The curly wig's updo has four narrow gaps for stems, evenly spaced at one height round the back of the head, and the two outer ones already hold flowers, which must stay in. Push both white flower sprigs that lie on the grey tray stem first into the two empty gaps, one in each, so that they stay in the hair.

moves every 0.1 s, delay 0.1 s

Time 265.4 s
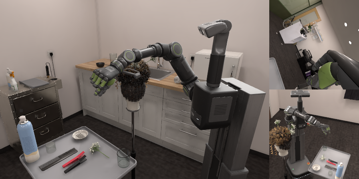C521 R465569426452585477470460413012t516531613i518569613m506550571r488546564l474544558e553541507

R501499505514507488500
R501500504514510490500
R501499503513511492500
R501499501510510494500
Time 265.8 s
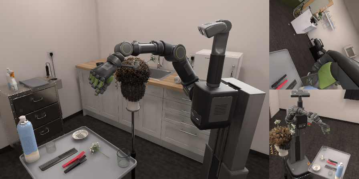C521 R466569429466594499455484412012t516531613i518569613m506550571r488546564l474544558e555541494

R501500500507508497500
R501500500504504499500
R501499500501501500500
hold
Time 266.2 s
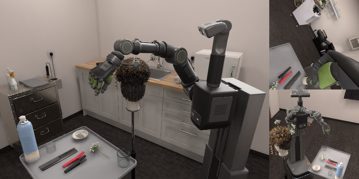C521 R466569429471595511447493415012t516531613i518569613m506550571r488546564l474544558e555543486

hold
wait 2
R502499500
hold
hold
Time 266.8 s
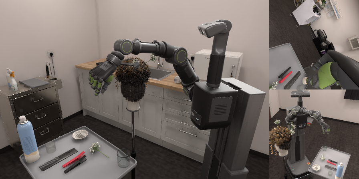C521 R466569429471595510447493416012t516531613i518569613m506550571r488546564l474544558e555543486

hold
hold
R501502500
R501506500e500506500
R501511499e500513499
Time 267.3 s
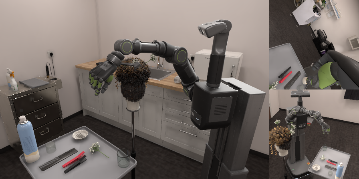C521 R466570429471595510447493416012t516531613i518569613m506550571r488546564l474544558e555542486

R501516499e500519499
R501520499e500520500
R502524500e501520501
R502525500e501520501
